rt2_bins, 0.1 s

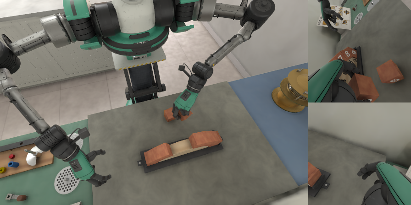R 516 -261 140, -12 42 -90, 99 0 -13, 77, tips 15 1 124, 24 93 126, 7 93 126, -10 40 66, -21 39 60. L 384 119 122, 23 13 -96, -36 93 5, 44, tips 16 -15 124, 23 -74 125, 7 -74 126, -10 -43 56, -22 -42 51. Base. Camera 651 -95 759, -49 13 -86, 28 96 -1

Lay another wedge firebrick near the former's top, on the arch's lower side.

0 128 128 128 128 128 128 49 128 128 128 128 128 128 128 128 128 128 128 128 128 128 128 134 124 132 132 127 143 178 128 128 128 128 128 128 128 128 128 128 128 128 128 128 128 128 128 128
